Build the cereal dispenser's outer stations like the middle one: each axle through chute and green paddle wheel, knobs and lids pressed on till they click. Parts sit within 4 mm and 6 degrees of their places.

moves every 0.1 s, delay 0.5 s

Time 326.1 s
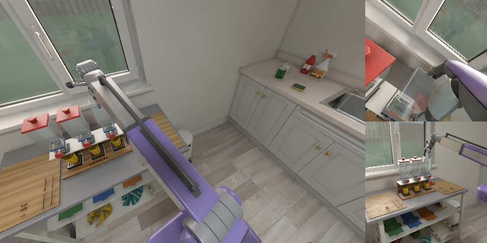C545 R386620407497599490450507586083t515501623i523600620m506598623r493528564l483531557e422576373

R500499493504500499500
R500500493504500499500
R500500493504500499500
R501501496503500499500
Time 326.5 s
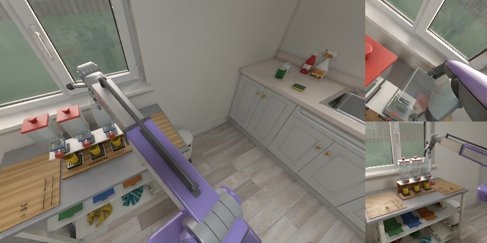C545 R386622406496599490450507587083t515501623i523600620m506598623r493528564l483531557e423577372

R501502499
R502504500
R502504500
R502504500
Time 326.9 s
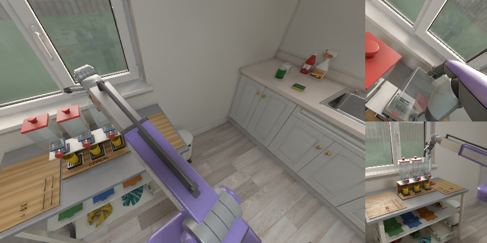C545 R386622404497600495451503587083t515501623i523600620m506598623r493528564l483531557e422579367

R501504500
hold
hold
hold
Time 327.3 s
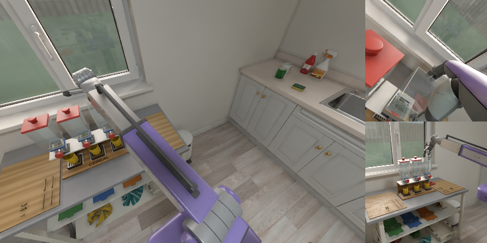C545 R385623403498600498451501587083t515501623i523600620m506598623r493528564l483531557e421580365

R501499500
hold
hold
hold
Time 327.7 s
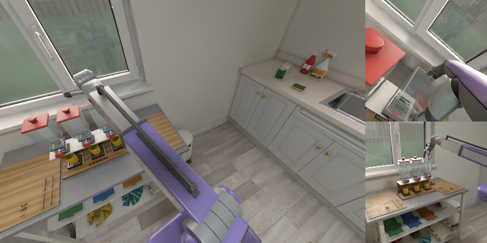C545 R385625403498600498451501587083t515501623i523600620m506598623r493528564l483531557e421581366

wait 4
R502500500t501528497i499488503m500482500
R502502499500500501500t500508500i500497501m500495500r500500499
Rt500499500i500500499m500501500r500500499
R502502500500500500500r499500500
Rt500499500r499500500
R502501500500500500500i500499500m500501500r499500500
Rt500498500m500503500r500500499
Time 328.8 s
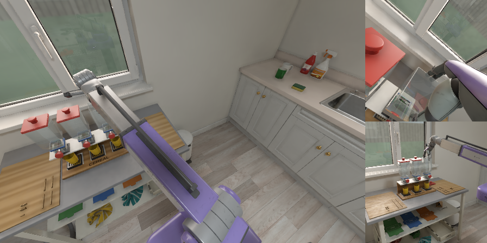C545 R385625403498600498451501587083t516501623i523600620m506598623r493528564l483531557e421581366

R502498499t500493499i500499500m500506500r500500503l500500502
R501490500t500490499i500501500r500501506l499500508
R501482500t500493499l500500506
R501478500t500497500r499503507l499501509
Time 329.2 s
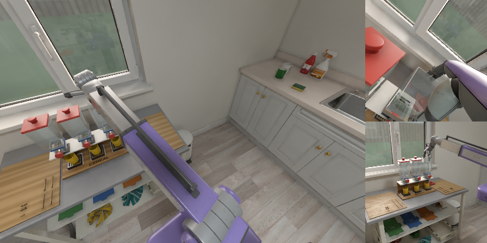C545 R385625403498600498451501587088t516498623i524602620m506599623r492528565l483531557e421582366

R502478499t500501500r499502505l500501505
R502486499r499502504l500501505
Rr500501503
Rr500500502l500501502
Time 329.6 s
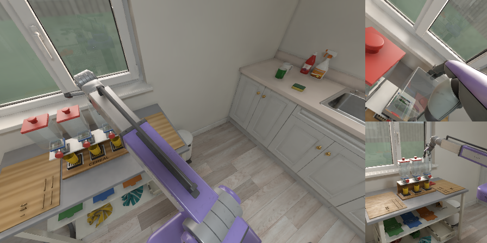C545 R385624403498600498451501587093t515492622i524602619m506604623r492528568l483531559e422581365

Rl500501502
Rr500500501l500501502
R506495506501500501500t499505500i500497501m500496500l500500502
R515487517503502502500t499508500i500494502m500492500
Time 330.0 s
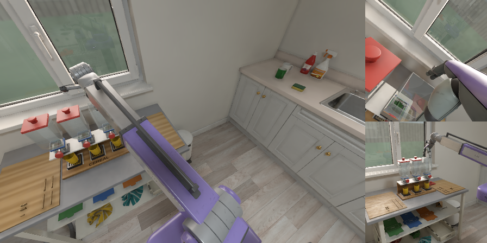C545 R385617403498600498451501587093t516490622i524603619m506605623r491531575l482532567e421575366

R524490528504503503500t500511500i500491502m500489500
R531504535504502502500t500511500i500490502m500489500
R532522537t500511500i500491502m500489500
R529534535t500511500i500492501m500489500
R524540531500499499500t500510500i500491501m500489500
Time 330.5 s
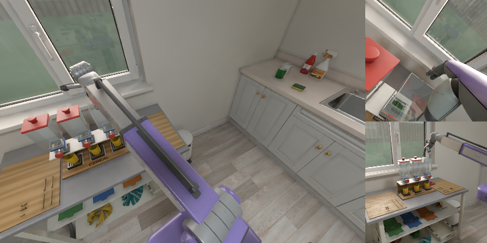C545 R387615406497600499451499587092t515495622i524601620m506602623r491532578l482532570e423574367

R520545528499497498500t500507500m500495500
R517548526499497498500t500505500i500494500m500495500
R514550525499496498500i500496500
R511551523499496498500t500498500i500497500
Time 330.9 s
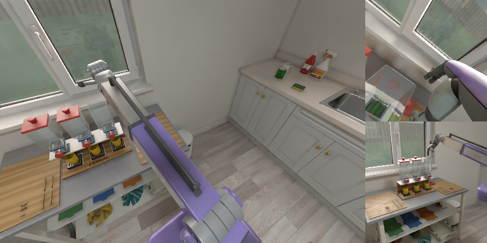C545 R397620418495600503453495588069t515506622i524590623m506590623r491532578l482532570e431577374

R509551522499495498500t500499500i500498500
R506551520499495498500t500502500i500497500m500497500
R504552520499494499500t501518497i499490499m500490498r500499496l501500498
R501552520499494499500t500501500i500501500m501500500r500499500l500500501
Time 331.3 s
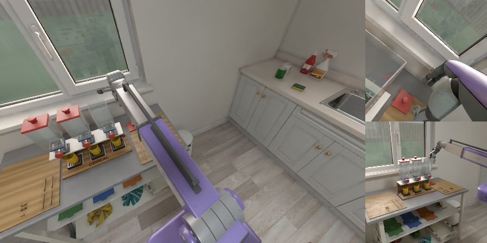C545 R404638429497600501450498586051t515515622i524581623m506581623r491532578l482532570e437591385

R498553520500493499500i500503500m500503500
R495552520500493500500r500500501
R493552519501493500500
R491551518501493500500
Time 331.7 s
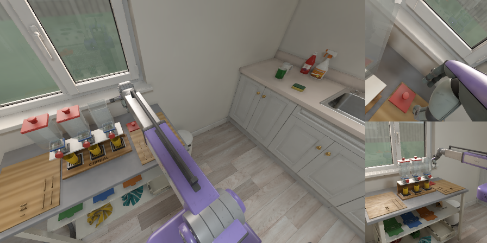C545 R407658437500600499444501583048t515516622i524578623m506578623r491532578l482532570e440608395

R489549517502493501500
R490543514501494501500
R494534508501496501500
R498522503
